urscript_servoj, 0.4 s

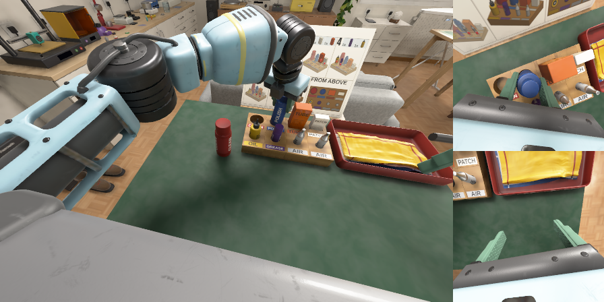R joints 145 76 -96 118 -80 97 -145, 434 -379 171, 14 2 -99, 13 -99 0, 99. L joints 127 -4 -93 51 91 -73 22, 657 -75 111, 29 -19 -94, -56 -83 -1, 41. Torso joints 379. Base. Head 12 52. Camera 198 16 414, 60 13 -79, 21 -98 0
servoj([2.5363, 1.3178, -1.6814, 2.0571, -1.3936, 1.7007, -2.5237]) # right
rq_move(26) # right
servoj([2.2103, -0.0727, -1.6266, 0.8880, 1.5805, -1.2797, 0.3832]) # left
rq_move(160) # left
set_torso([0.379])
set_base([0.000, 0.000, 0.0000])
set_head([0.2108, 0.9088])

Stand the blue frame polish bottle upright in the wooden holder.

servoj([2.5342, 1.3175, -1.6809, 2.0573, -1.3943, 1.7010, -2.5233]) # right
servoj([2.1882, -0.0694, -1.6319, 0.8959, 1.5638, -1.2631, 0.3891]) # left
rq_move(168) # left
